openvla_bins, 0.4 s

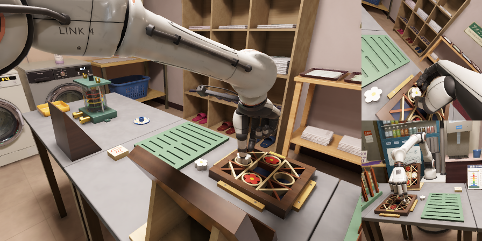R 197 84 652, 4 91 41, 49 -38 79, 30, tips 21 40 176, 34 94 178, 9 89 177, -14 57 93, -31 55 83. Base. Camera 416, -2 -92 -40

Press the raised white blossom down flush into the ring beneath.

128 127 128 128 127 129 38 128 131 128 128 122 128 128 124 128 128 128 128 128 128 128 128 128 128
